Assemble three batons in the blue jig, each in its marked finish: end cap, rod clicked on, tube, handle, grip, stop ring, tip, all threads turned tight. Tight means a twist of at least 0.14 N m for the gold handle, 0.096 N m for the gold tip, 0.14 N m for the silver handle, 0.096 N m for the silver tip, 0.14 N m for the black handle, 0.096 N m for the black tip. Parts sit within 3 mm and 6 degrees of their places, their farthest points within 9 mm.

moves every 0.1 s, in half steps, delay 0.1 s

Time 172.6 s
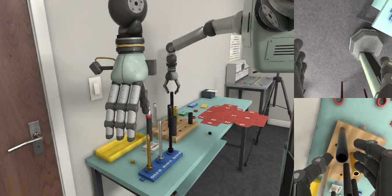C515 R541583592500600500598500478036t500472645i523527647m500526647r477527647e602477564 L490540352500600499533501595126t500576645i523426647m500426647r477426647e537457297

R501516499
hold
R503500497
hold
hold
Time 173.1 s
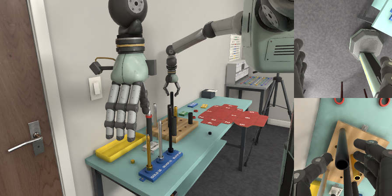C515 R541586592500600500598500478036t500472645i523527647m500526647r477527647e601478563 L490540351500600499533501595126t500576645i523426647m500426647r477426647e537457297

Rt500509500m500491500
Rm500484497
Rm500483496
Rm500483495
Rt500505500m500483494
Rt500508499m500482492
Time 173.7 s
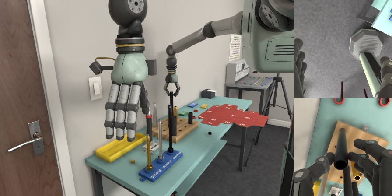C515 R541586592500600500598500478019t500477646i523527647m500513645r477527647e601478564 L490540351500600499533501595126t500576645i523426647m500426647r477426647e537457297

Rt500512497m500481491
Rt500517495
Rt500520493
Rt500523490
hold
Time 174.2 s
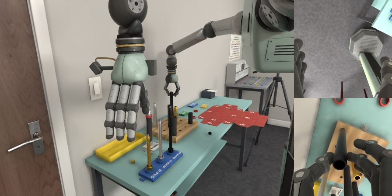C515 R541586592500600500598500478017t500478646i523527647m500513645r477527647e601478564 L490540351500600499533501595126t500576645i523426647m500426647r477426647e537457297

hold
R501486499500498500500
R501470499500494500500
R500444497500486500500
R501420493500476500500
